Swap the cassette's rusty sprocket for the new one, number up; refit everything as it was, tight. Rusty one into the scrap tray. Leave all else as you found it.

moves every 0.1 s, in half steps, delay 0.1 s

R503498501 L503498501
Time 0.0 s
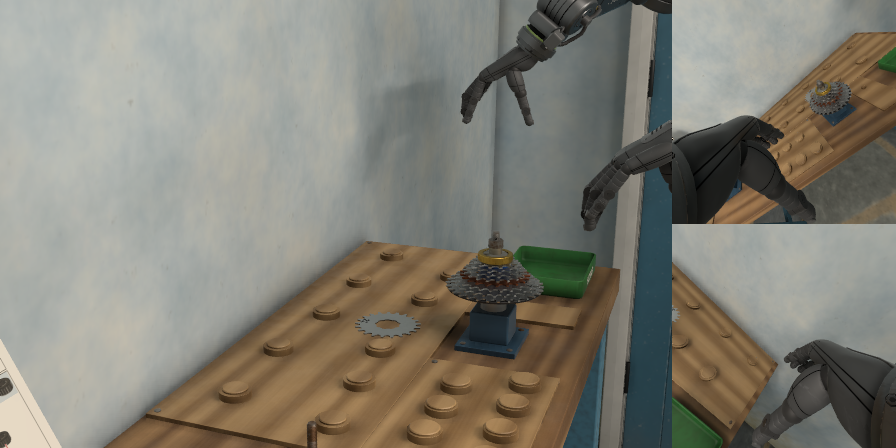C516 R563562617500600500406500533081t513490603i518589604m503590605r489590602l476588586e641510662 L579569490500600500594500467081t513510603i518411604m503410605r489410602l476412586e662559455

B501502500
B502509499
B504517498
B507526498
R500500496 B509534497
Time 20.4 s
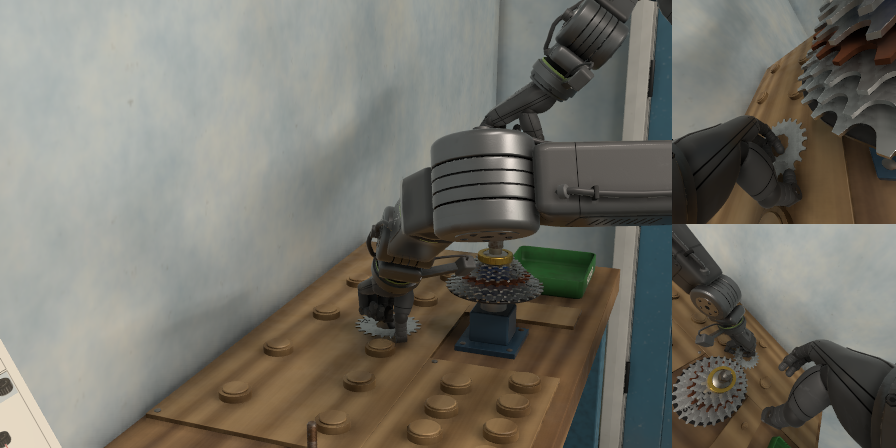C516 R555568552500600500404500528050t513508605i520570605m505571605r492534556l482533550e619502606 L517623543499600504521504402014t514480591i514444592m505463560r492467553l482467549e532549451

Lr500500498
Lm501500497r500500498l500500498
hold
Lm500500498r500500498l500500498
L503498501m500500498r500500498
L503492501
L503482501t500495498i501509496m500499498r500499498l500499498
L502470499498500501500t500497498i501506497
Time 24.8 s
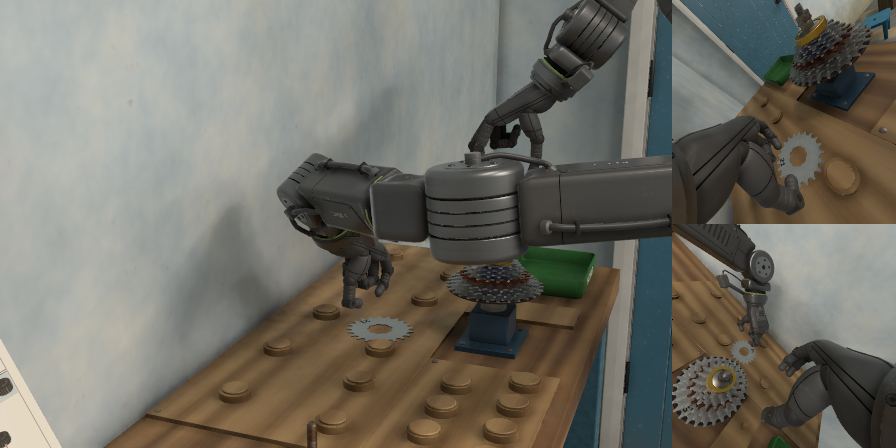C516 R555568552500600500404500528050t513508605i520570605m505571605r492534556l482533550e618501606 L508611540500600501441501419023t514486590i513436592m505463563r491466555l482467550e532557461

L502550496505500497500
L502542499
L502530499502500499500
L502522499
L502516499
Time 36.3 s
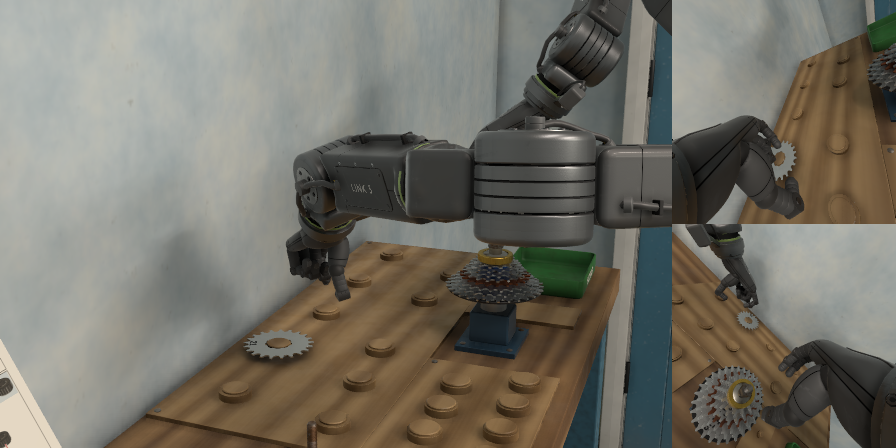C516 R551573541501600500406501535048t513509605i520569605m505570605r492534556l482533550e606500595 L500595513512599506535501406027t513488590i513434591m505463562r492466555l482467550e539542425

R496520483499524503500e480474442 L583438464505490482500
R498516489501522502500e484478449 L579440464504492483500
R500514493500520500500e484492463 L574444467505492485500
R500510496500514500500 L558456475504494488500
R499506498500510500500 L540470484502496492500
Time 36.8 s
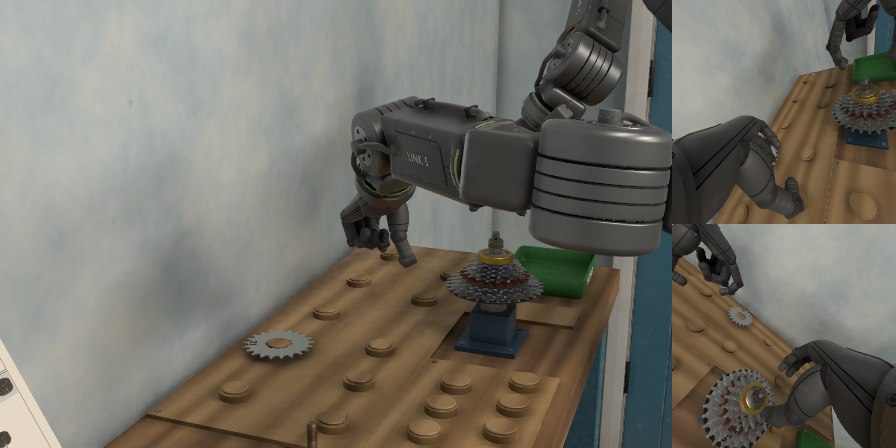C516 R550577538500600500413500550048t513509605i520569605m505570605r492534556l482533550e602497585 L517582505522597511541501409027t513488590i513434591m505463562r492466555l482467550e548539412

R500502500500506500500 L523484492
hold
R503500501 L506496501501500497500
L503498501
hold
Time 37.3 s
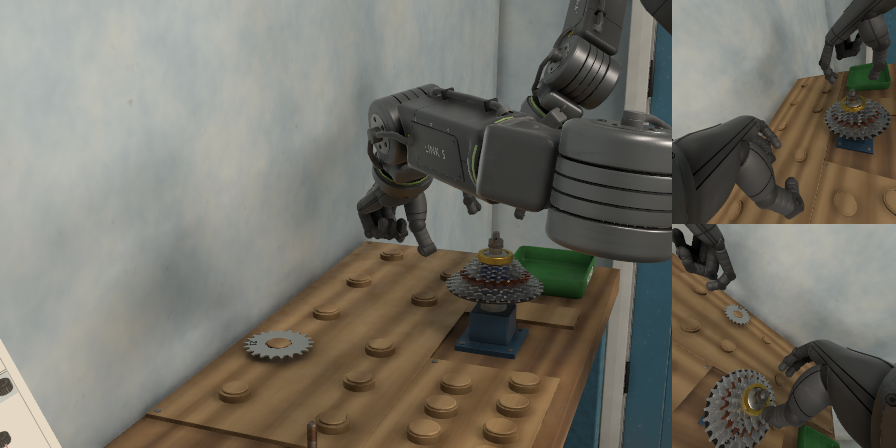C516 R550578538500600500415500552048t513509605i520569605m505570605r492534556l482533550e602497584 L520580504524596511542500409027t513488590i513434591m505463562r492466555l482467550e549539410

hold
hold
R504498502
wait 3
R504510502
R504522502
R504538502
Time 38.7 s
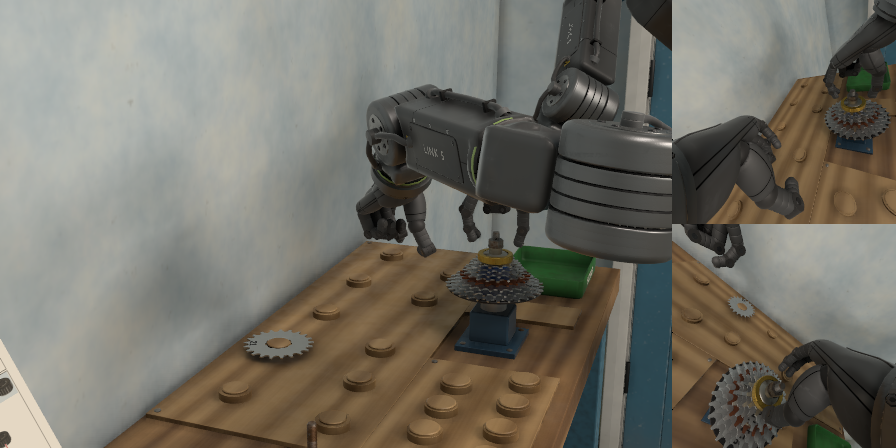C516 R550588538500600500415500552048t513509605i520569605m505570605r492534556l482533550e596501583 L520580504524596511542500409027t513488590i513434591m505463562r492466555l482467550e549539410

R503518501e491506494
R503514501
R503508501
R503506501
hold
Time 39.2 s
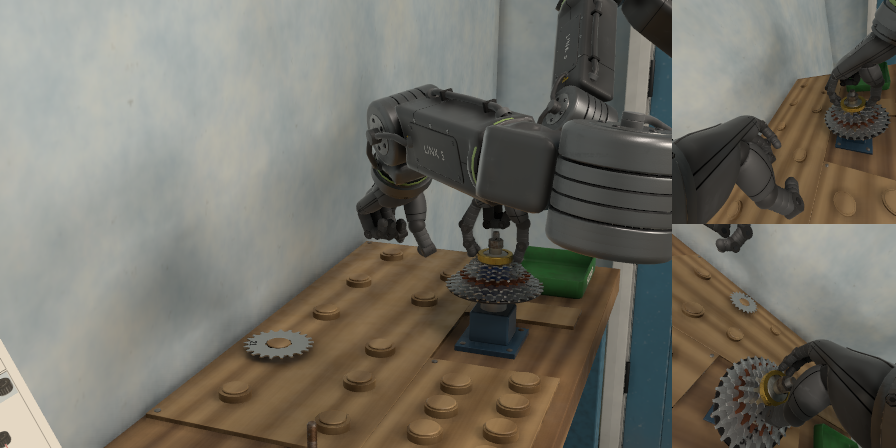C516 R550592538500600500415500552048t513509605i520569605m505570605r492534556l482533550e594503582 L520580504524596511542500409027t513488590i513434591m505463562r492466555l482467550e549539410

hold
hold
R503500501
R503502501
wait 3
R503496501t500506500i500495500m500495500
R503492501t500511500i500489500m500489500
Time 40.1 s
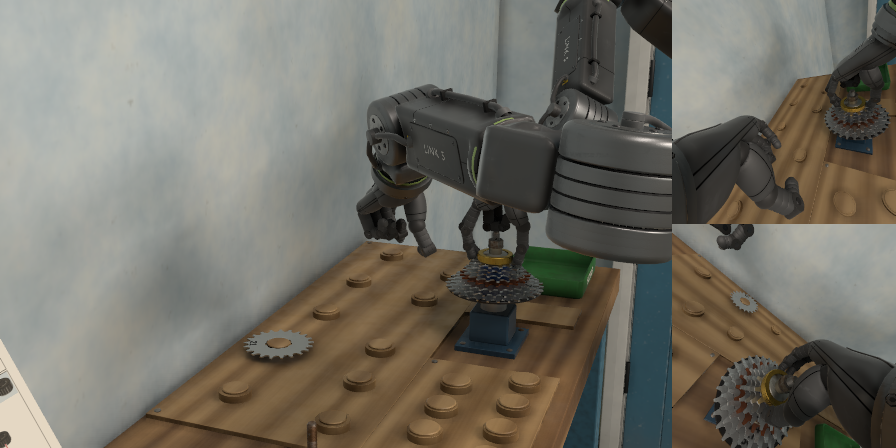C516 R550593538500600500415500552048t513509604i520570605m505570605r492534556l482533550e594504582 L520580504524596511542500409027t513488590i513434591m505463562r492466555l482467550e549539410

Rt500512500i500488500m500488500
R503494501500498500500t500505499i500497499m500497499
R504496500500486500500t501521495i499491497m499490496r500500498l500500498
R504496500500472500500t503535488i498484496m499483494l501500498e507512533
R504496502498462501500t503539485i498482495m500480493r500500497l501500498e509524551
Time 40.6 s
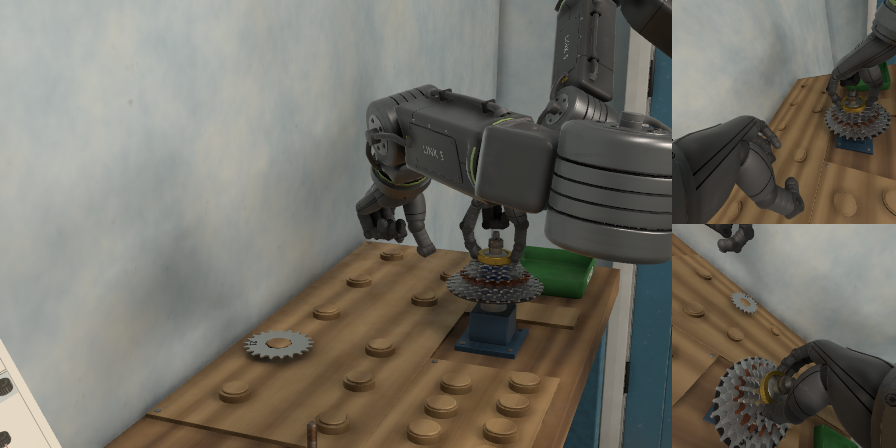C516 R550592538501600500413500550040t513513605i520564605m505567606r492534555l482533550e594503583 L519580504524596511542500409027t513488590i513434591m505463562r492466555l482467550e549539410

R502496503498458501500t502539485i498479495m500477492l501500498 L504498502
R501496502498458501500t500538485r500500498
R503498501500458500500t497538485r500500498l500500498
R503498501500458500500t495539484m501485495r500500498l500500498
R503496501500456500500
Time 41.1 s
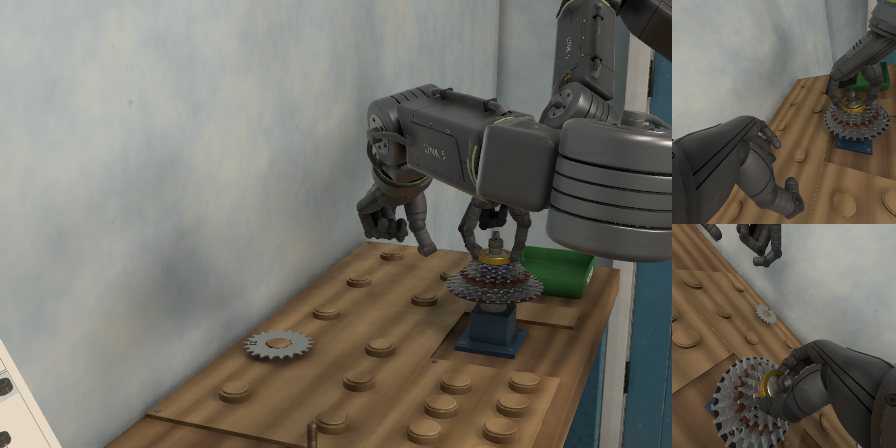C516 R550592538500600500403500522035t520515605i519564605m503562604r492534552l483533547e597507592 L520580504524596511542500409027t513488590i513434591m505463562r492466555l482467550e549539410

R503496501500456500500t492539484i499478494r500500498l500501498
R503498501500456500500
R503498501498458501500
R502498503498458501500t495538484i498479494m501483494r500501499l500501499e521502525
R500498504500458500500
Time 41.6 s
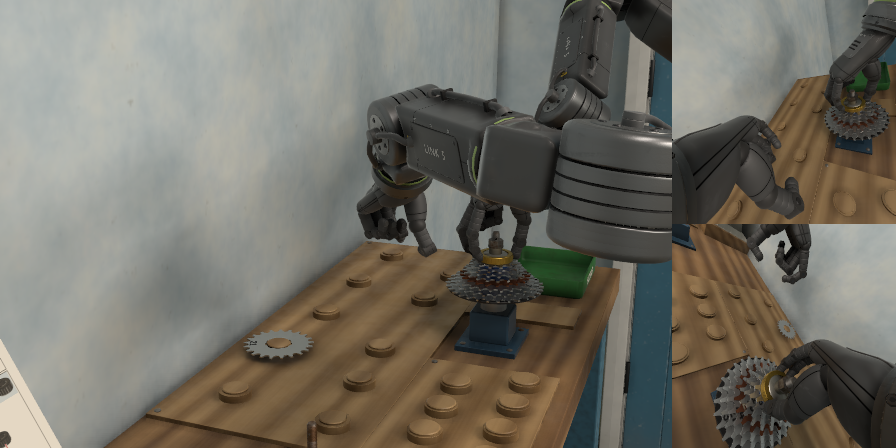C516 R550592538500600501401500489036t512515605i521563605m505564605r492533549l482534544e601509599 L520580504524596512542500409027t513488590i513434591m505463562r492466555l482467550e549539410

R500498504500462500500
R500496504500474500500t504538485i496481495r500501499
hold
hold
hold
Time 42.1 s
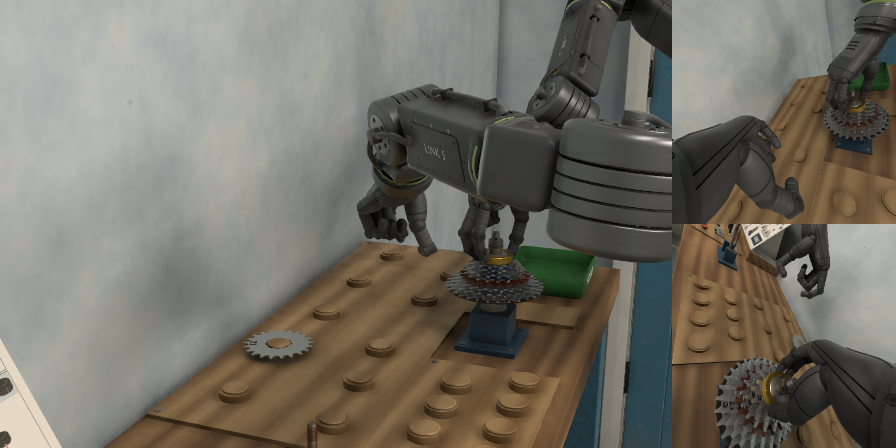C516 R550592538500600500406500465036t509515604i522562605m506565605r492535548l482535543e604509602 L520580504524596511542500409027t513488590i513434591m505463562r492466555l482467550e549539410

R503500501500500500500t506538485r499501499
hold
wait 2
R503498501500500500500
Rt507538485
hold
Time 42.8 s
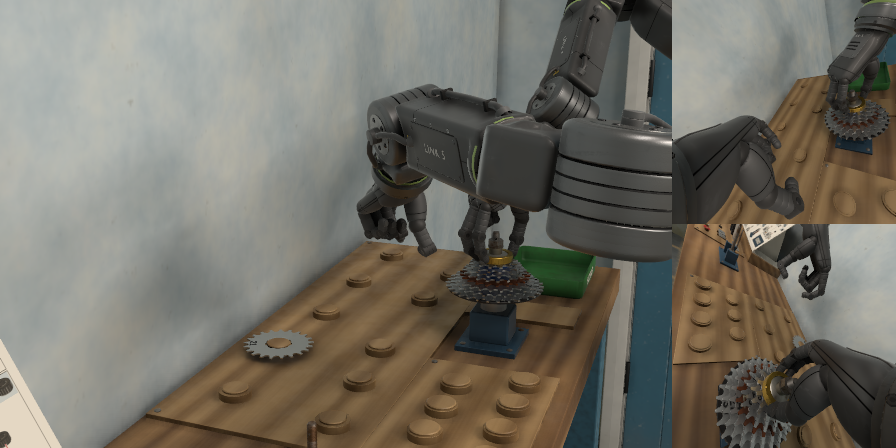C516 R550592537499600500406499465036t509515604i521562605m506565605r491536547l482535543e604509602 L520580504524596511542500409027t513488590i513434591m505463562r492466555l482467550e549539410

hold
Rt508538486
Rt503519496i498491498m500491498
Rt499500500i500501500m500500501
Rt499499500m500501500
Rt500499500i500501500m500502500
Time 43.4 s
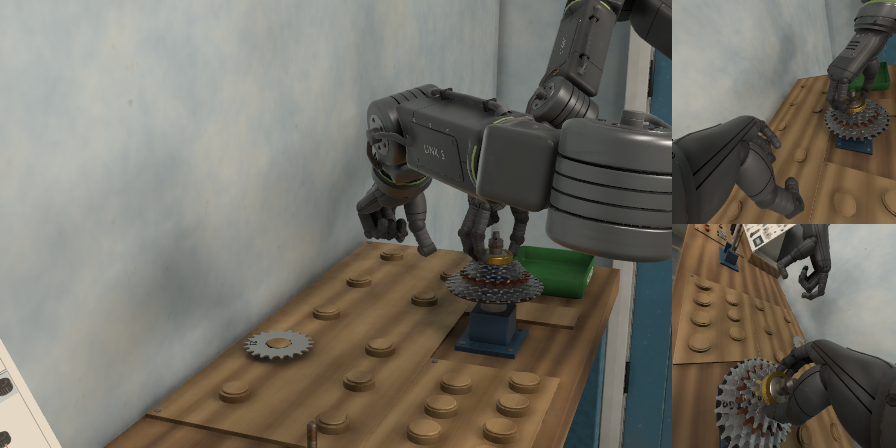C516 R550592537499600500406499465040t509512605i521564605m506566606r491536547l482535543e604509602 L520580504524596511542500409027t513488590i513434591m505463562r492466555l482467550e549539410

Rt500499499i500502500m500502499
R503500501t500498499i500503500m500503500
Rt502491499i499509500m500508500r500498502l500499503
Rt503488500i499513500m500513500r500498505
Rt503490501i499511500m500511500r500498505l501498503
Ri499505500m500505500r500500502l501499504
Rm499500500r500500502
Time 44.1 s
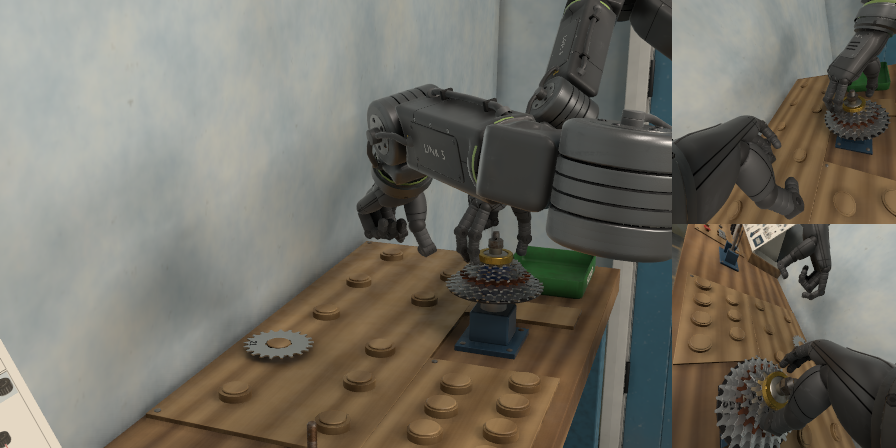C516 R550592537499600500406500465065t512501604i520578605m506580605r491534551l482533546e604509602 L520580504524596511542500409027t513488590i513434591m505463562r492466555l482467550e549539410

Rm499498500
R489498498t500501500r500500502l500500501
R468498494500502500500m500499500r500500502l500500501
R457500499
R463500512
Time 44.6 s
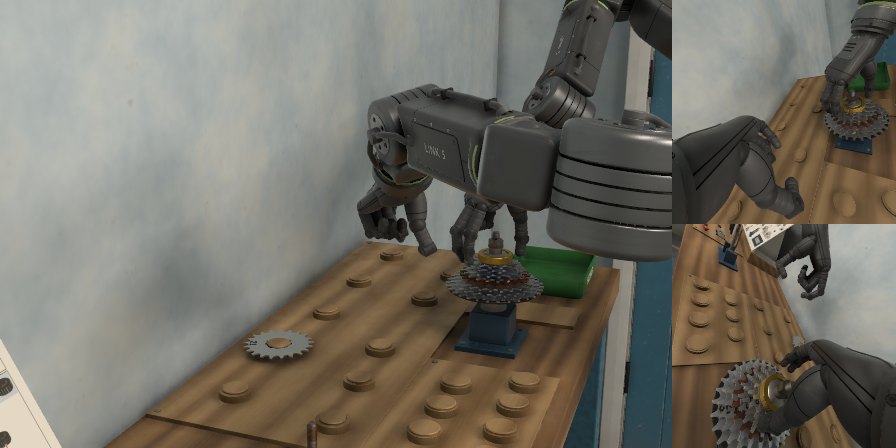C516 R548592537500600500406500465066t512500605i520579605m505579605r491534554l482533550e603509601 L520580504524596511542500409027t513488590i513434591m505463562r492466555l482467550e549539410

R467498519500500500500r500500501
R465498515t498509501
R462498500t499511501
R464498488t502512501e479500475
R474498474t505510501e477498472
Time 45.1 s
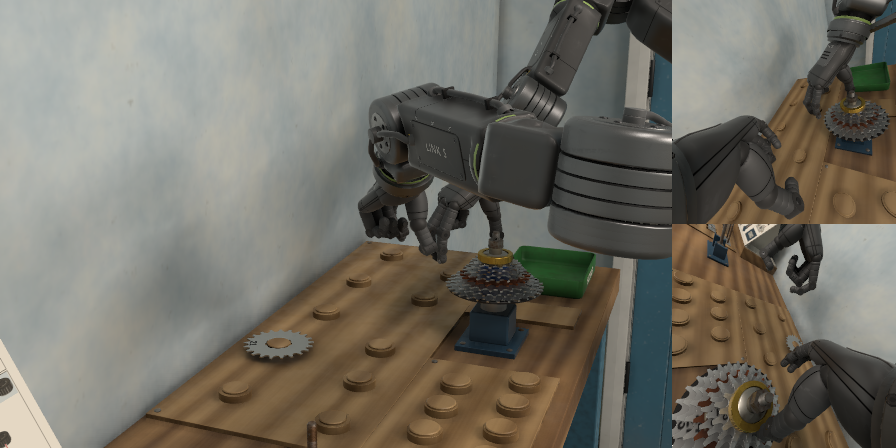C516 R539592540500600500406500465069t508497604i520579605m505579605r491534555l482533550e600509598 L520580505524596511542500409027t513488590i513434591m505463562r492466555l482467550e549539410

R485498465t507508501
R500498462t507505501
R513498461t509501501
R525498468t509497501
R535500477t508494501
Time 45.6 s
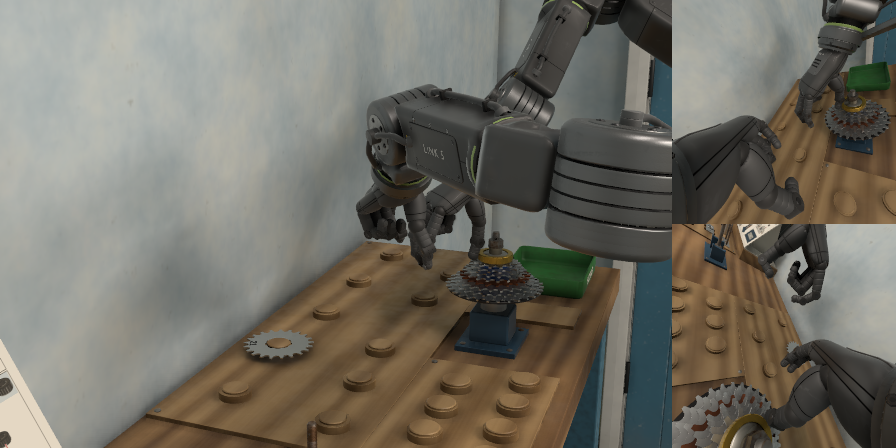C516 R536592532500600500406500465057t511510605i520579605m505579605r491534555l482533550e596509593 L520580504524596511542500409027t513488590i513434591m505463562r492466555l482467550e549538410

R540500491t506491500
R541500505t503489500
R536500520t500487499
R529500531t496487499e522496524
R517500539t494488498e524496523
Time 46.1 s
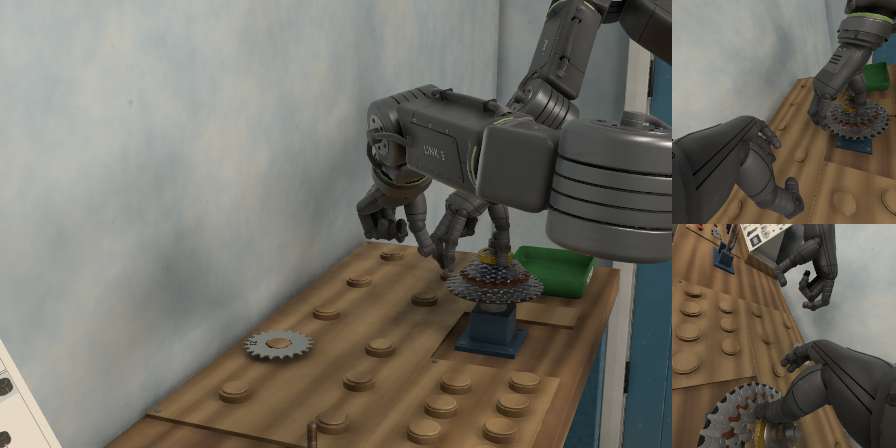C516 R543592531500600500406500466062t523504605i520579605m505579605r491534555l482533550e599509596 L520580504524596512542500409027t513488590i513434591m505463562r492466555l482467550e549538410

R502500541t489491498
R488498536t488496499
R476498529t490501500
R469498518t489506500
R464498504t492509501
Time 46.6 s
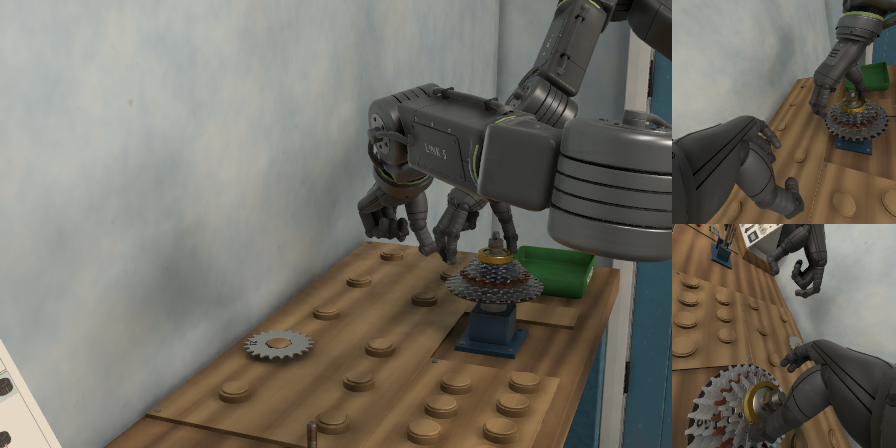C516 R543592538500600500406500466077t516489603i520579605m505579605r491534555l482533550e601509599 L520580505524596511542500409027t513488590i513434591m505463562r492466555l482467550e549539410

R466498488t496510501
R472498475t501509501
R484498467t504508501
R498500463t507506501e478498473
R512498464t509504501
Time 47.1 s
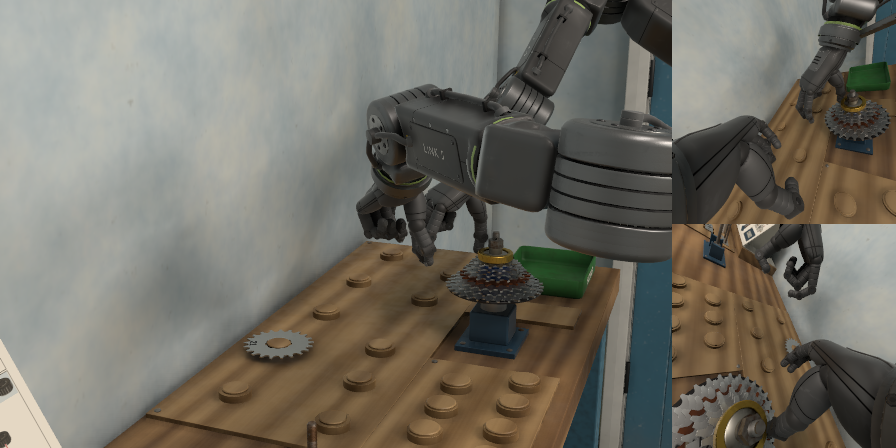C516 R536592536500600500406500465066t504501603i520579605m505579605r491534555l482533550e598509595 L520580504524596511542500409027t513488590i513434591m505463562r492466555l482467550e549539410

R525498465t511500502
R534500476t512496501
R541500490t511491501
R542500506t508488500
R539500520t503486499
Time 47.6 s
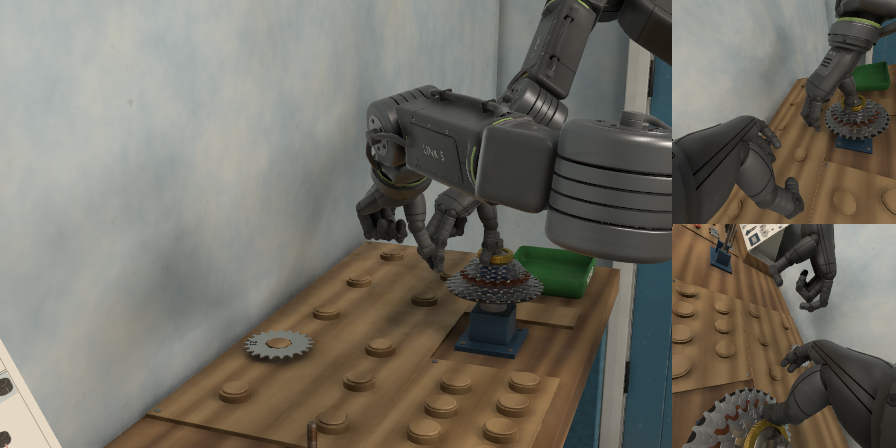C516 R540592530500600500406500465056t518510605i520579605m505579605r491534555l482533550e597508594 L520580504524596512542500409027t513488590i513434591m505463562r492466555l482467550e549538410

R529500531t497486499
R517500539t495487499
R501500539t494491499e519496519
R488500536t493496499e514496510
R478500528t491502500
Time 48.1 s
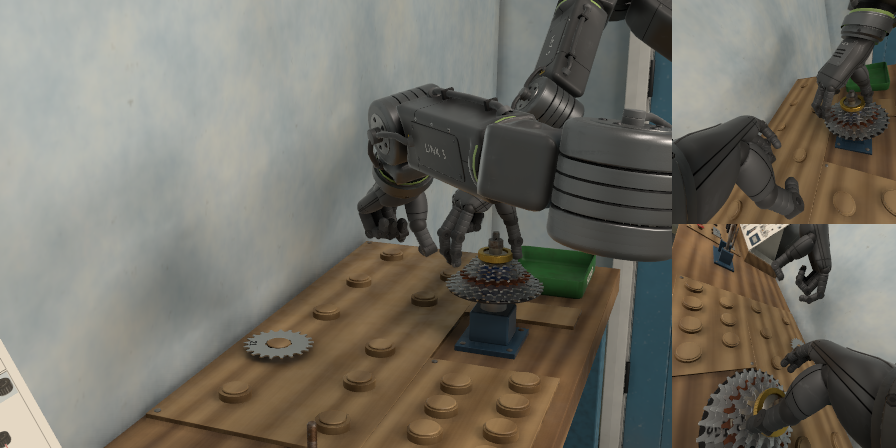C516 R544592536500600500406500466075t522491603i520579605m505579605r491534555l482533550e601508599 L520580504524596511542500409027t513488590i513434591m505463562r492466555l482467550e549538410

R469498518t490506501
R464498504t489510501e485520502
R462500489t492512501e477526498
R471500476t498511501
R483498466t503508501
